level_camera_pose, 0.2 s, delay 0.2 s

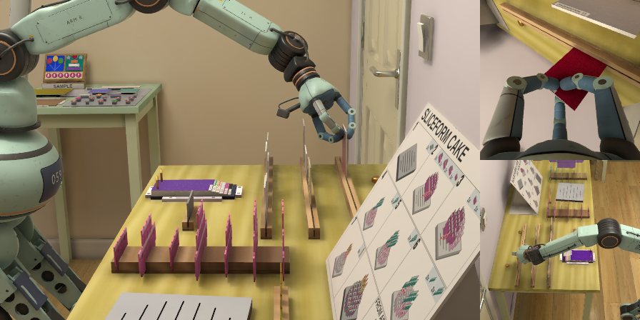R 219 355 1424, 44 67 -60, 50 37 78, 3, tips 0 -10 133, 8 4 133, -8 4 144. Base. Camera 463, -1 27 96, 100 2 0
R555589606544567440550537578003t500500500i500500500m500500500 B500500500

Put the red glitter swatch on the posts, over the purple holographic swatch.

R553578605536570439547543577000t500501500m505497497
